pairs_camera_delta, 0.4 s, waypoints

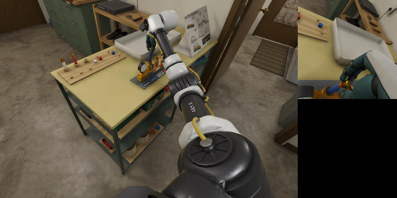R 11 -276 814, -9 63 77, -34 -75 58, 12, tips 14 32 124, 24 58 125, 6 60 125, -10 43 56, -22 42 51. Base. Head -50 44. Camera 605, 6 -68 -73

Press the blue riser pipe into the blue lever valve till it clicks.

position x=+0 y=+2 z=+4 rotation rx=+0.1 ry=+0.0 rz=+0.0 grip=-12 thumb thumb_x=+2 thumb_y=+14 thumb_z=-5 index index_x=-1 index_y=-5 index_z=-2 middle middle_x=-1 middle_y=-8 middle_z=-4 ring ring_x=+0 ring_y=+0 ring_z=+0 little little_x=+0 little_y=+0 little_z=+0 | base forward=+0 left=+0 turn_left=+0.0 | head pan=+0.1 tilt=+0.0
